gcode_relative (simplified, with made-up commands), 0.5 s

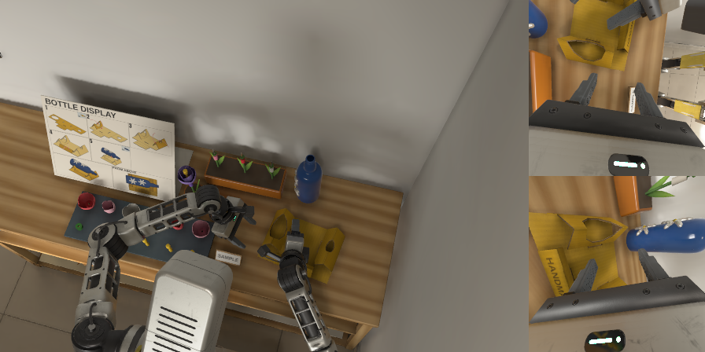R 494 -128 85, 75 15 -64, 65 1 76, 73. L 455 3 117, -6 -44 -90, -99 14 0, 67. Camera 15 -240 1673, 37 14 -92, 26 -97 -4

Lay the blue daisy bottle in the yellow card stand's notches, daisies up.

T1 G91 G1 X42.3 Y10.8 Z7.0 A-32.6 B-1.4 C1.9 S91.2
T2 G91 G1 X-44.6 Y85.8 Z13.4
